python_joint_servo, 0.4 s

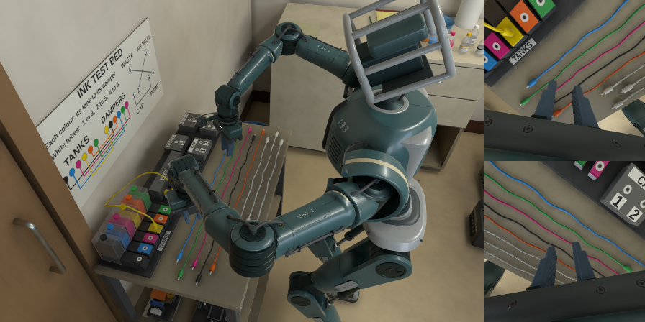R joints 104 19 -108 92 101 -73 23, 474 -36 106, 5 5 -100, 73 -68 0, 25. L joints 105 52 -110 99 98 -77 -7, 482 255 109, 4 -5 -100, -79 -62 0, 25. Torso joints 359. Base. Camera 142 836 986, 22 -67 -71, -96 -28 -3
right.servo_j([1.813, 0.339, -1.885, 1.611, 1.764, -1.269, 0.398])
right.gripper.move(0.025)
left.servo_j([1.835, 0.908, -1.914, 1.735, 1.716, -1.352, -0.117])
left.gripper.move(0.025)
torso.move(0.359)
base.move(0.000, 0.000, 0.000)

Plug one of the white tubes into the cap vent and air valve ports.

right.servo_j([1.835, 0.379, -1.931, 1.642, 1.831, -1.465, 0.164])
left.servo_j([1.854, 0.776, -1.954, 1.789, 1.715, -1.516, -0.127])
